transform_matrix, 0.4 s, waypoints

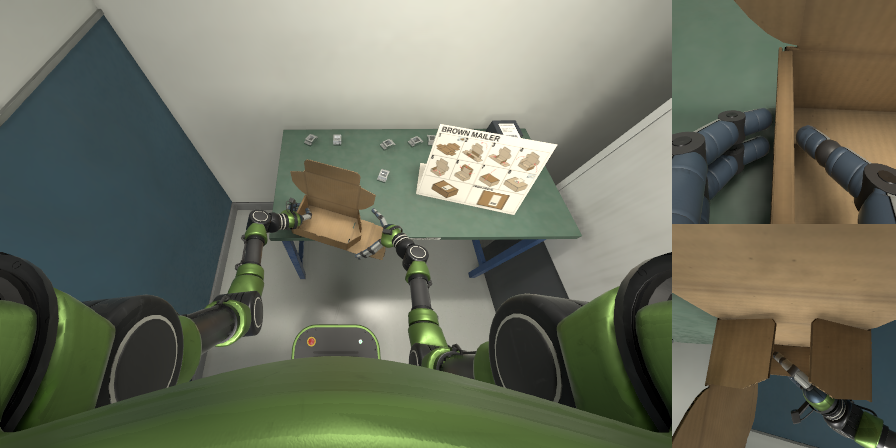R 519 -112 43, 37 77 -52, -93 33 -17, 126, tips 0 -100 129, 12 99 131, -12 101 130. L 634 140 34, 75 -28 -60, -36 -93 -2, 18, tips 0 18 146, 12 -17 147, -12 -18 146. Base. Head 0 62. Camera 97 0 912, 47 0 -88, 0 -100 0
right matrix: -0.040 -0.929 0.367 0.519 -0.540 0.329 0.775 -0.112 -0.841 -0.167 -0.515 0.043; gripper: 0.126; thumb: 0.000 -0.100 0.129; index: 0.012 0.099 0.131; middle: -0.012 0.101 0.130
left matrix: 0.558 -0.362 0.747 0.634 -0.231 -0.932 -0.279 0.140 0.797 -0.017 -0.603 0.034; gripper: 0.018; thumb: 0.000 0.018 0.146; index: 0.012 -0.017 0.147; middle: -0.012 -0.018 0.146
base: 0.000 0.000 0.000
head: 0.001 1.082

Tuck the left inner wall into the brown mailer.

right matrix: -0.041 -0.930 0.366 0.519 -0.540 0.329 0.775 -0.112 -0.841 -0.166 -0.515 0.044; thumb: 0.000 -0.102 0.127; index: 0.012 0.101 0.129; middle: -0.012 0.101 0.129
left matrix: 0.557 -0.362 0.748 0.634 -0.231 -0.932 -0.279 0.141 0.798 -0.017 -0.603 0.034; gripper: 0.003; thumb: 0.000 0.009 0.146; index: 0.012 -0.013 0.147; middle: -0.012 -0.009 0.146
